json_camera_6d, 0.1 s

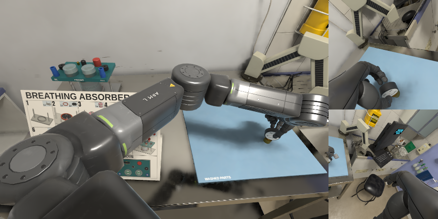R 537 86 10, 0 70 71, 66 -53 53, 96, tips 15 -12 123, 21 106 124, 4 106 125, -13 107 122, -28 104 102. L 420 79 585, 1 71 71, -45 63 -63, 33, tips 15 -22 124, 23 -69 125, 6 -71 125, -10 -40 66, -21 -39 59. Base. Head 41 45. Camera 552, 0 -71 -71
{"right": {"position": [0.537, 0.086, 0.010], "rotation": [-0.752, -0.467, 0.466, 0.659, -0.534, 0.529], "gripper": 0.096, "thumb": [0.015, -0.012, 0.123], "index": [0.021, 0.106, 0.124], "middle": [0.004, 0.106, 0.125], "ring": [-0.013, 0.107, 0.122], "little": [-0.028, 0.104, 0.102]}, "left": {"position": [0.420, 0.079, 0.585], "rotation": [0.893, 0.314, -0.323, -0.450, 0.633, -0.630], "gripper": 0.033, "thumb": [0.015, -0.022, 0.124], "index": [0.023, -0.069, 0.125], "middle": [0.006, -0.071, 0.125], "ring": [-0.010, -0.040, 0.066], "little": [-0.021, -0.039, 0.059]}, "base": [0.000, 0.000, 0.000], "head": [0.720, 0.787]}

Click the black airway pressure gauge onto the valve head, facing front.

{"right": {"position": [0.537, 0.087, 0.010], "rotation": [-0.752, -0.466, 0.466, 0.659, -0.535, 0.529], "gripper": 0.096, "thumb": [0.015, -0.012, 0.123], "index": [0.021, 0.106, 0.124], "middle": [0.004, 0.106, 0.125], "ring": [-0.013, 0.107, 0.122], "little": [-0.028, 0.104, 0.102]}, "left": {"position": [0.419, 0.087, 0.594], "rotation": [0.893, 0.314, -0.322, -0.450, 0.634, -0.629], "gripper": 0.026, "thumb": [0.015, -0.024, 0.124], "index": [0.023, -0.066, 0.125], "middle": [0.007, -0.067, 0.125], "ring": [-0.010, -0.040, 0.066], "little": [-0.021, -0.039, 0.058]}, "base": [0.000, 0.000, 0.000], "head": [0.719, 0.787]}
